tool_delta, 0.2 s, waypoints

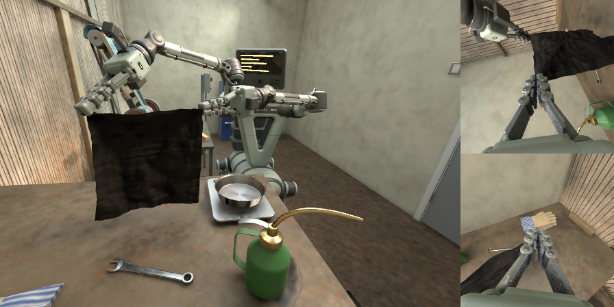R -278 79 413, -28 53 -80, -90 14 41, 2. L -54 89 508, -69 5 -73, 4 100 4, 1. Camera 370, 2 37 93, 100 -5 0

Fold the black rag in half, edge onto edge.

R500499501500500500502 L499501499500500500499
